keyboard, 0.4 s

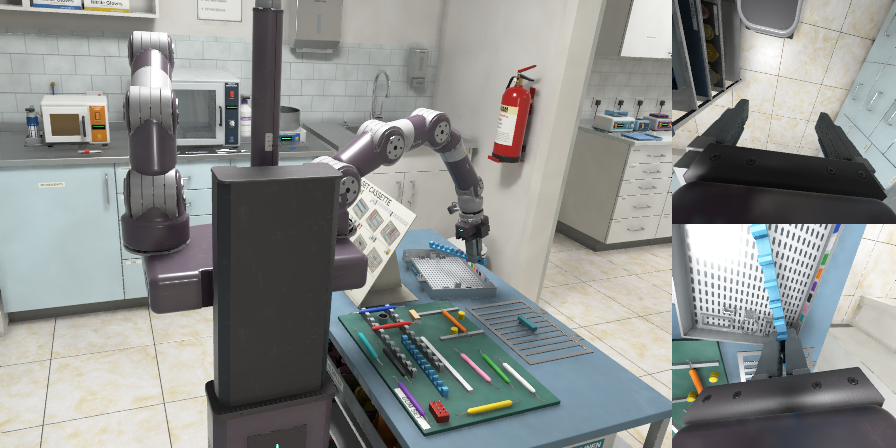R 457 669 1526, 23 97 2, 77 -19 61, 11. L -419 577 1380, 0 100 0, -93 0 -37, 94. Base. Camera 776, 2 36 93, 100 -7 0

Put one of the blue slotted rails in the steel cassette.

R> a11 f21 w20 i4 e16 l1 x11
